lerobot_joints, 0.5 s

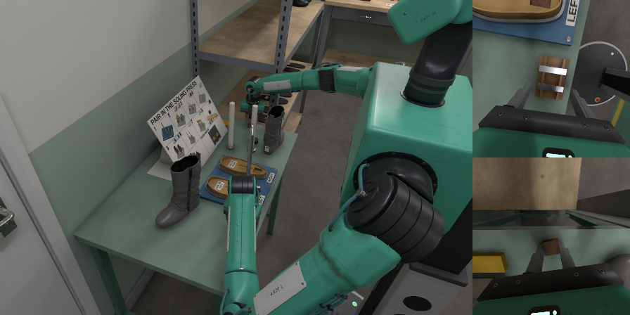R joints 50 57 -66 50 -100 69 70, 592 -653 18, -1 -1 -100, -98 -18 1, 31. L joints 28 18 -64 110 -143 96 159, 402 -11 44, 0 -15 -99, -100 1 0, 80. Torso joints 703. Base. Camera 198 667 906, 26 -73 -63, -93 -36 4
{"right_j1.pos": 49.9, "right_j2.pos": 56.7, "right_j3.pos": -65.9, "right_j4.pos": 50.2, "right_j5.pos": -100.2, "right_j6.pos": 68.6, "right_j7.pos": 70.2, "right_grip.pos": 28, "left_j1.pos": 28.3, "left_j2.pos": 18.3, "left_j3.pos": -64.0, "left_j4.pos": 109.7, "left_j5.pos": -142.9, "left_j6.pos": 95.7, "left_j7.pos": 159.4, "left_grip.pos": 72, "t1.pos": 702.9, "forward.pos": 0.0, "left.pos": 0.0, "turn_left.pos": 0.0}

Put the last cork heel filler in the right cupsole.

{"right_j1.pos": 50.1, "right_j2.pos": 56.8, "right_j3.pos": -65.9, "right_j4.pos": 50.4, "right_j5.pos": -100.2, "right_j6.pos": 69.0, "right_j7.pos": 70.3, "right_grip.pos": 0, "left_j1.pos": 28.3, "left_j2.pos": 18.3, "left_j3.pos": -64.0, "left_j4.pos": 109.7, "left_j5.pos": -142.9, "left_j6.pos": 95.7, "left_j7.pos": 159.4, "left_grip.pos": 72, "t1.pos": 702.9, "forward.pos": 0.2, "left.pos": 0.1, "turn_left.pos": 0.0}
